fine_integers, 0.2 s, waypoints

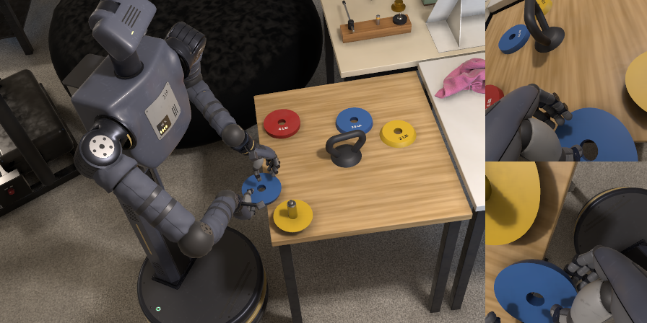R 258 126 23, -17 91 -37, 11 -36 -93, 34, tips 15 22 124, 21 71 125, 4 71 125, -13 71 122, -27 74 109. L 282 206 63, 3 -24 -97, -59 -79 18, 37, tips 15 -20 125, 21 -71 125, 4 -72 125, -13 -72 122, -28 -75 110. Base. Camera 974 -872 1640, -38 53 -76, 89 44 -14
25825,12581,2257,-19403,-2207,912,3376,1520,2213,12405,2148,7110,12526,417,7069,12504,-1280,7147,12181,-2727,7412,10914,28225,20563,6288,27768,-9035,1447,3691,1512,-1957,12466,2059,-7135,12527,439,-7160,12543,-1252,-7206,12173,-2795,-7481,10951,0,0,0

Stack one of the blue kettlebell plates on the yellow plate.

25827,12528,2386,-19408,-2212,902,1893,1518,2212,12404,2099,6325,12359,432,6497,12323,-1292,7196,12163,-2712,7454,10906,27350,21636,6366,27520,-5411,1129,2493,1562,-2665,12366,2060,-6778,12478,439,-6979,12494,-1250,-7159,12175,-2788,-7429,10959,1,0,-4
